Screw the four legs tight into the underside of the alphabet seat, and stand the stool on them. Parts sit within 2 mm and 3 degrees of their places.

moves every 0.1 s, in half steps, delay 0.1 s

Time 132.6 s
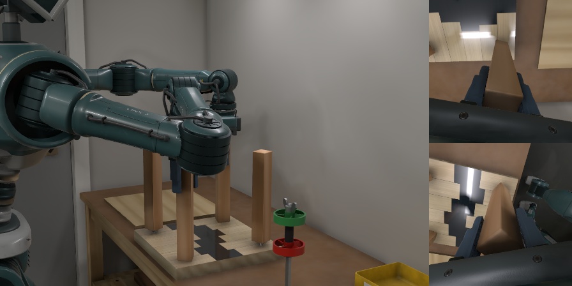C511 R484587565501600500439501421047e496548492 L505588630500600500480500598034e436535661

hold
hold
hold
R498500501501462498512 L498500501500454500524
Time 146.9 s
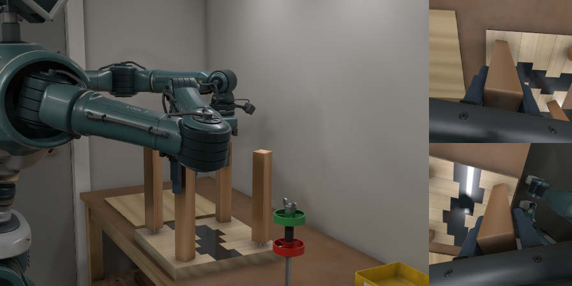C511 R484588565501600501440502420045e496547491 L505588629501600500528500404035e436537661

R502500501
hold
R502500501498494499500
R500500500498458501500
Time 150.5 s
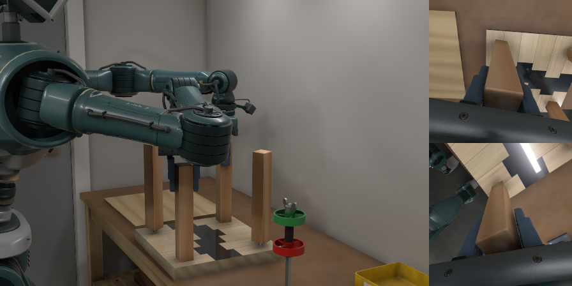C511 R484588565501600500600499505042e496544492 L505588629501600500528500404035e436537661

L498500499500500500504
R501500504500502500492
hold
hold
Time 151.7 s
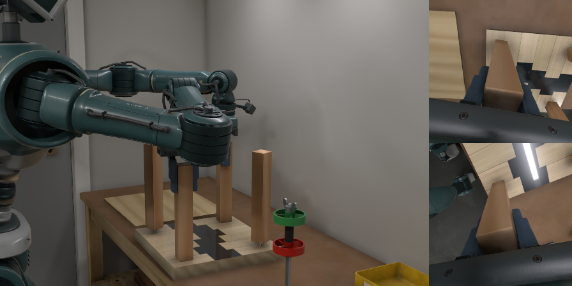C511 R484588565501600500596499527036e496544492 L505588629501600501526500403035e436537661

R503500503500518500500 L498500499500522500500
R504500501500514500500
hold
hold
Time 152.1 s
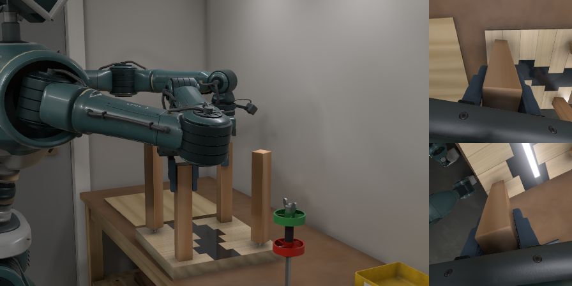C511 R483588565501600500598499520037e496545492 L505588629501600500517500401037e436537661

R506500502500508500521 L498500499500508500521
hold
R502500501
hold
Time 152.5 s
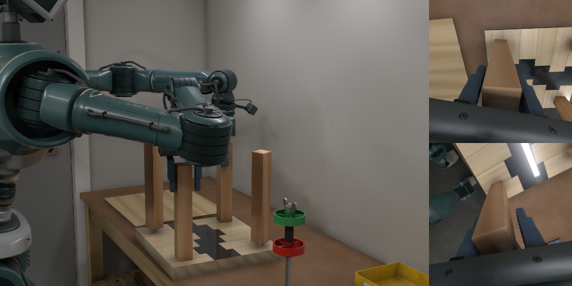C511 R484588565501600500598499517050e496545492 L505588629501600500515500401048e436537661

L501500498
hold
R500500500500490500500 L500500500500490500500
R500500500500458500500 L500500500500458500500
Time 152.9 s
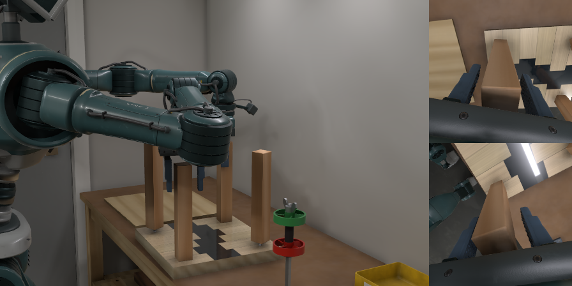C511 R484588565501600500599499516058e496545492 L505588629501600500513500401058e436537661

R500500500500430500500 L500500500500428500500
R500500500500416500500 L500500500500414500500
R500496500500424500500 L500496500500422500500
R500484500500456500500 L500486500500454500500
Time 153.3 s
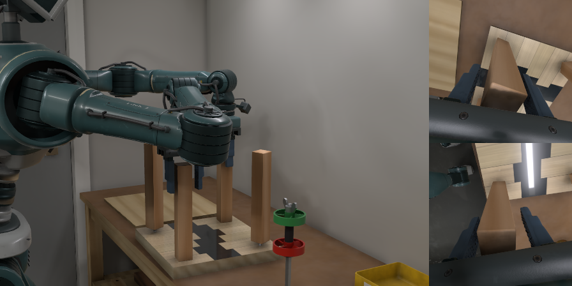C511 R484588565501600500583499556058e496544492 L505588629501600501554500416058e436537661

R500468500 L500468500
R500446500500498500500 L501446498
R503434503e507458510 L495432496
R518434509e507446510 L484432491498500499500
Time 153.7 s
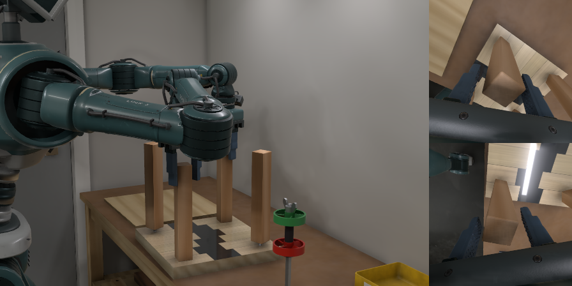C511 R484581565501600500570499571058e497541492 L505582629501600501570500429058e436534661

R536446519e508452515 L467444484
R558464531e507470525 L443462473
R578480541e507472533 L425480466499500502500
R589490545e507474533 L414490460
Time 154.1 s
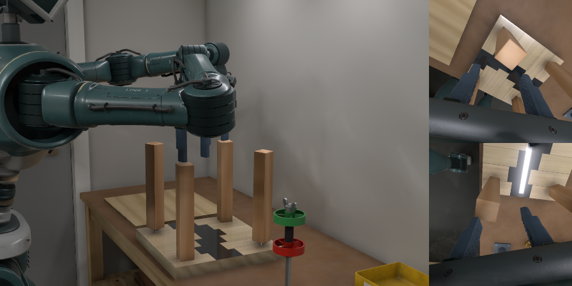C511 R491570569501600500570499571058e499532496 L498570626501600500570499429058e433529664

R593494546e508482546 L408494457
R594494548 L407492454e471480529
R592496548 L409492455e475470522
R589496546 L412494458
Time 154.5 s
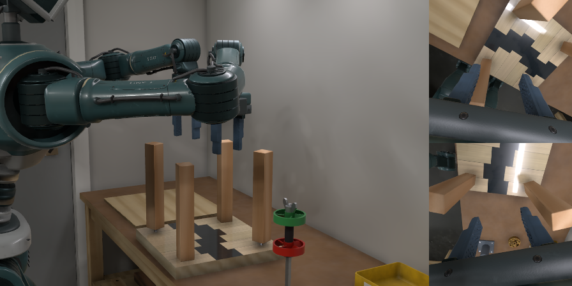C511 R510568578500600500570500571058e500528505 L479568618501600501570500429058e427528672

R580496540 L419496462
R560496530 L441494473
R538500519 L462498481
R518502509 L482500491
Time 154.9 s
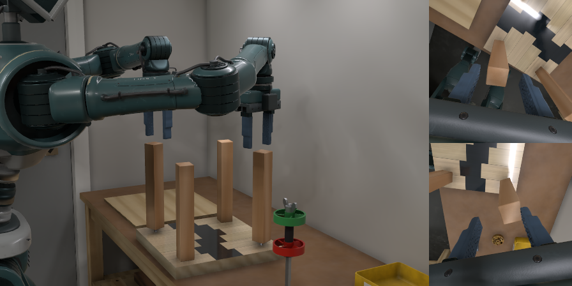C511 R526566586500600500570500571058e501527517 L463567611501600501570500429058e423525675

hold
L500500500499500502500
hold
hold
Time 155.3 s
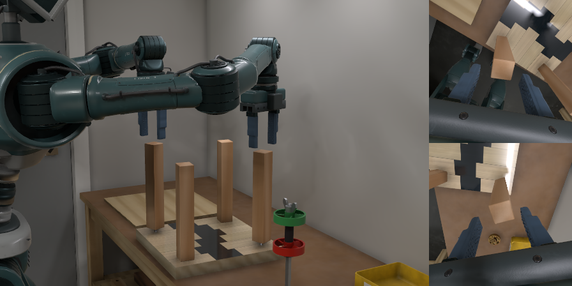C511 R528566587501600500570499571058e501527519 L460567610500600501570500429058e423525675

hold
R502502501 L502502501
hold
hold
hold
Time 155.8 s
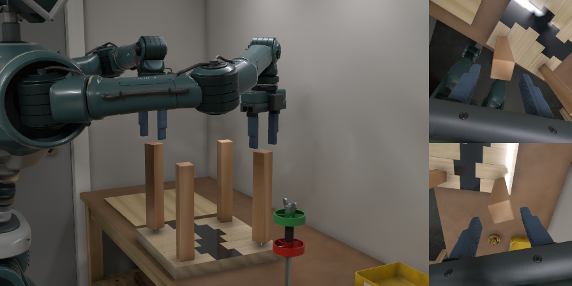C511 R529567587501600500570499571058e501527519 L461567610500600501570500429058e423525675

R500514500502496501500 L502514499500496500500
R502528501501492502500 L502528499500492500500
R502542501501492502500 L502542499500490500500
R501548502500494500500 L502550499500492500500
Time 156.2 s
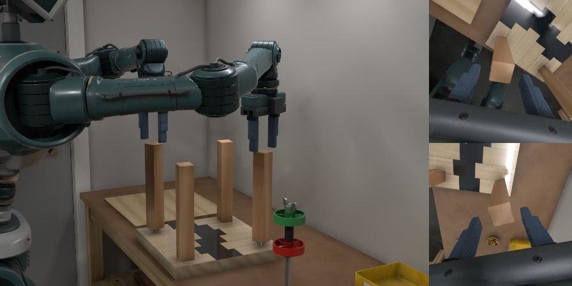C511 R529570587500600501568499573058e501528518 L461570610500600501572500431058e423526675

R499554502 L500554500
R501552502 L500552500
R500546500 L499544502
R500534500502506501472 L500534500502506501472
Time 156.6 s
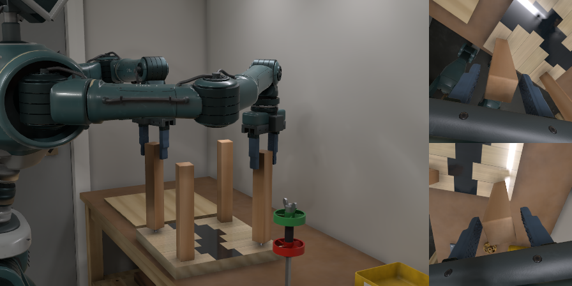C511 R529580588500600501566499575058e501533518 L461581610500600500574500433058e423532675

R500520500500536500500 L500520500502544499500
R500506500500570500500 L500508500500586500500
R500500500500586500500 L500500500498606499500
R500500500500590500500 L500498500500610500500
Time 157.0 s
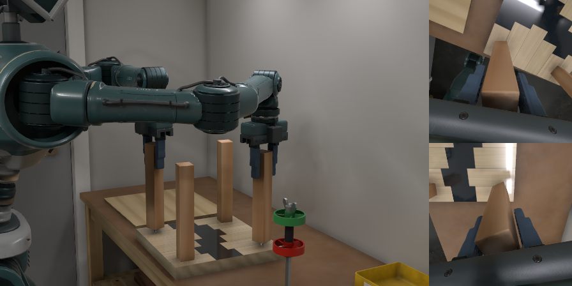C511 R529585588500600501578499562041e501536518 L461585609500600501559501419045e423534675

R500500500500590500500 L500500500500610500500
R500500500500590500500 L501500502500610500500
R500500500500590500494 L501500502500610500494
R500500500500592500500 L500500500500612500500
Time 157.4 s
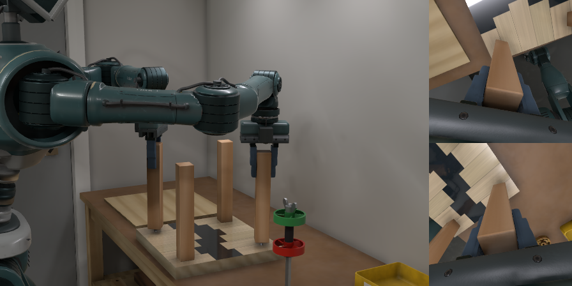C511 R529585588500600501600500494034e501536518 L461585610500600501473501404034e423535675

R500500500500592500500 L500500500502612501500
R500500500498590499500 L500500500500610500500e503490497
R502500501498590499500 L499500502500610500500
R502500501498590499500 L500500500500610500500
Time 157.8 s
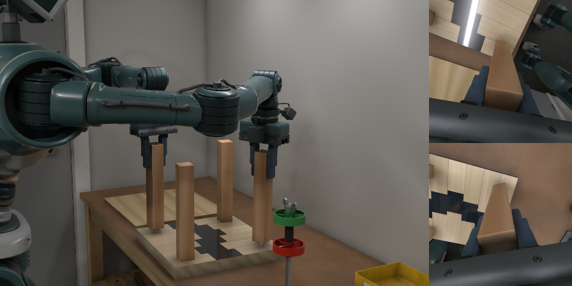C511 R529585588500600501575501434034e501537518 L461586610500600501412500452034e423534675

R500500500499590498500 L500500500500612500500
R500500500499590498500 L500500500502612501500
R501500498501592498500 L500500500500610500500
R502500499498592499500 L500500500500610500500
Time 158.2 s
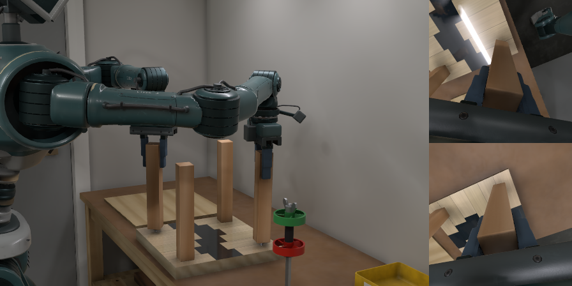C511 R529585588500600501527501404034e501538518 L461586610500600501402500521034e423534675

R502500499498590499500 L500500500500610500500
R500500500498590499500 L500500500500610500500
R501500498499590498500e501496502 L500500500502610501500
R501500498498590499500 L500500500502612501500
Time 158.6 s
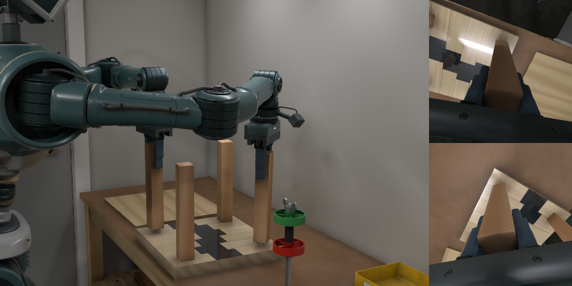C511 R529585588500600501454501411034e501538518 L461586610501600500456500590034e423535675

R501500498498590499500 L500500500500612500500
R500500500498578499524 L499500502500596500524
R500500500498510499500 L500500500502520501500
R500500500498434499500 L500500500502438501500
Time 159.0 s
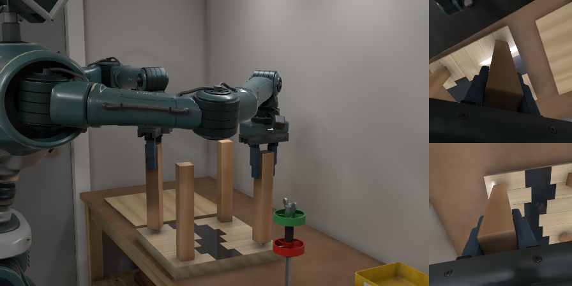C511 R529585588500600501411501454034e501538518 L461586610501600500530500595034e423535675

R501500498500394500500 L500500500502396501500e502490499
R501500498500388500500 L499500502500388500500
R500500500500388500500 L499500502500388500500
R499500502501386498500 L500500500500388500500
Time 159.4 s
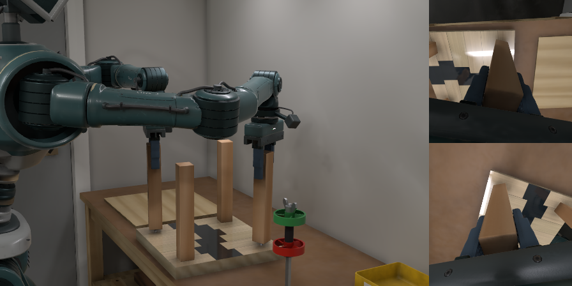C511 R529585588500600501453501412041e501538518 L461586610500600501472500596039e423534675

R499500502501386498500 L500500500502388501500
R501500498500388500500 L500500500502388501500
R500500500500388500500 L500500500500386500500
R500500500500388500500 L500500500500386500500
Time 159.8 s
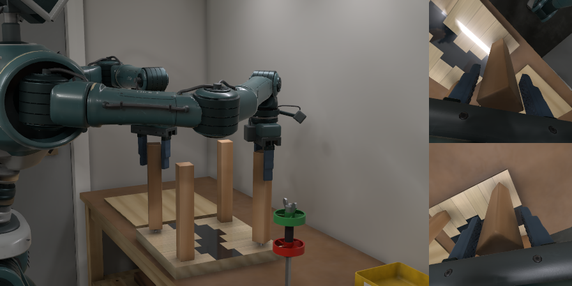C511 R529585588500600501523501403058e501537518 L461586610500600501416499554058e424534675

R500500500500388500500 L500500500500388500500
R500500500500388500500 L501500498501388498500
R500500500500388500500 L500500500501388498500
R499500502502388501500 L500500500500388500500
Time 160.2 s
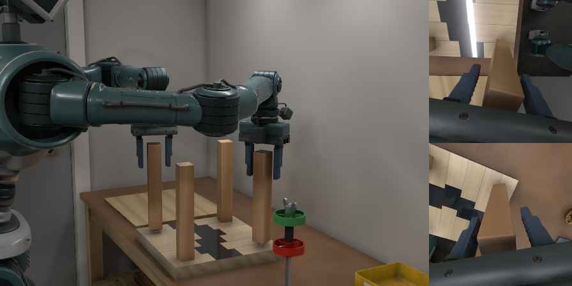C511 R529585588500600501591500459058e501537518 L461586610500600501406500466058e424534675

R500500500502386501500 L500500500500388500500
R500500500500386500500 L500500500500388500500e500492500
R500500500500388500500 L500500500500388500500
R500500500500388500500 L500500500500386500500
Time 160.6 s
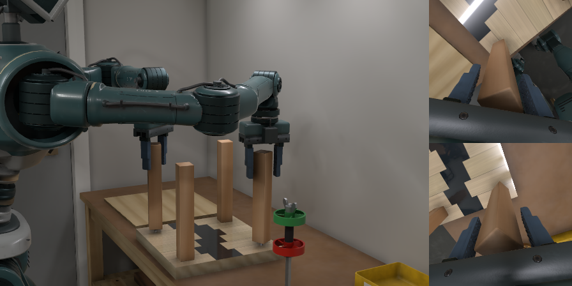C511 R529585588500600501596500529058e501536518 L461586610500600501451501413058e423534675

R500500500500388500500 L500500500500386500500
R500500500502388501500 L500500500502388501500
R500500500502388501500 L500500500502388501500
R500500500500388500500 L500500500501388498500
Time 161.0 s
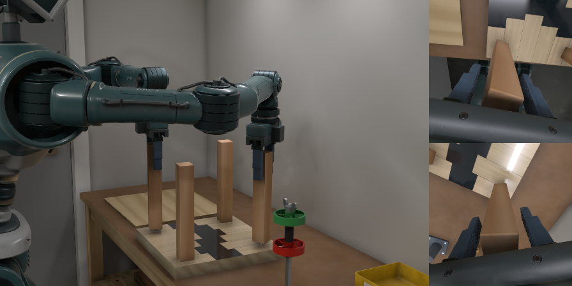C511 R529585588500600501535499594058e501536518 L461586610500600501540501408058e423534675

R500500500500388500500 L500500500501388498500
R500500500500402500472 L500500500500402500472
R500500500500478500500 L500500500500478500500
R500500500500560500500 L500500500500560500500
